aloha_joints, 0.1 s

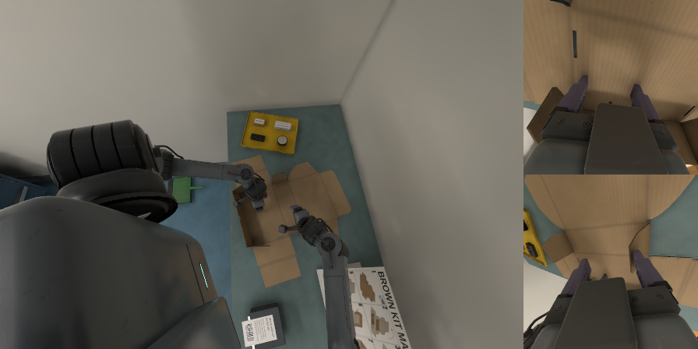R joints 34 4 -76 65 -43 -33 123, 375 131 898, 5 40 -91, -11 -91 -41, 80. L joints -14 30 -22 88 -40 -55 58, 256 279 815, 0 0 -100, -12 -99 0, 80. Torso joints 671. Base. Head 66 69. Camera 182 52 1779, 15 33 -93, 91 -41 0
[-0.241, 0.523, -0.380, 1.530, -0.694, -0.968, 1.009, 0.85, 0.598, 0.069, -1.321, 1.128, -0.747, -0.575, 2.148, 0.85, 0.671, 0.000, 0.000, 0.000, 1.153, 1.200]

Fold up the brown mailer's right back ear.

[-0.225, 0.520, -0.409, 1.490, -0.650, -0.943, 0.981, 0.85, 0.603, -0.027, -1.334, 0.980, -0.699, -0.542, 2.097, 0.85, 0.670, 0.000, 0.000, 0.000, 1.151, 1.200]
